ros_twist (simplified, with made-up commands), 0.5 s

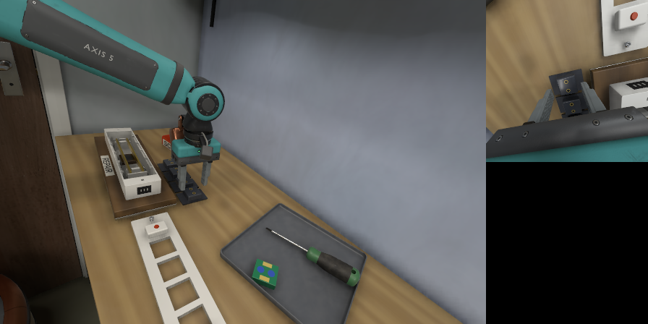R 717 47 50, 0 0 -100, -98 -21 0, 53. Camera 584 -435 389, 43 78 -45, 90 -39 19

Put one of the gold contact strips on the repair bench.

twist: {linear: {x: -0.029, y: 0.025, z: 0.081}, angular: {x: 0.00, y: 0.01, z: 0.00}}
gripper: {position: 0.013}
